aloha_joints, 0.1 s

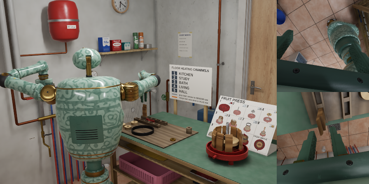R joints 100 38 -98 57 -118 106 124, 598 -343 168, 1 0 -100, -66 75 0, 28. L joints 155 73 -132 117 153 -121 81, 361 376 295, 0 0 -100, 0 -100 0, 110. Torso joints 386. Base. Camera -1550 -269 714, 98 -1 -21, -2 -100 -3
[2.703, 1.275, -2.300, 2.038, 2.664, -2.118, 1.411, 1.00, 1.738, 0.658, -1.706, 0.995, -2.056, 1.849, 2.161, 0.25, 0.386, 0.000, 0.000, 0.000]

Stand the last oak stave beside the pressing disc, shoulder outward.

[2.702, 1.273, -2.300, 2.038, 2.664, -2.117, 1.412, 1.00, 1.719, 0.659, -1.702, 0.989, -2.055, 1.832, 2.165, 0.25, 0.386, 0.000, 0.000, 0.001]
